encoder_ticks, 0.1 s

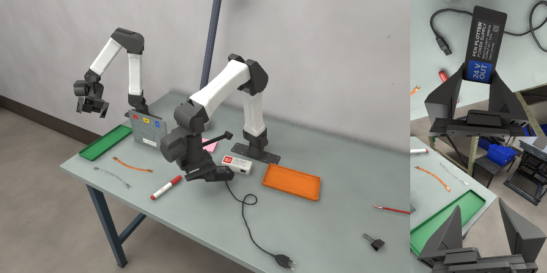R joints -57 -9 146 42 20 65, 301 -352 133, 79 50 -35, 61 -67 41, 72. L joints 19 15 97 73 90 -16, 326 225 84, -8 3 -100, 57 82 -2, 50. Camera 874 519 693, -70 -39 -59, -49 87 0
1401,1946,3704,2524,2279,2793,72,2259,2218,3153,2874,3075,1862,50

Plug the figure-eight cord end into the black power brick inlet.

1469,1897,3648,2536,2315,2814,69,2230,2204,3151,2884,3052,1923,40
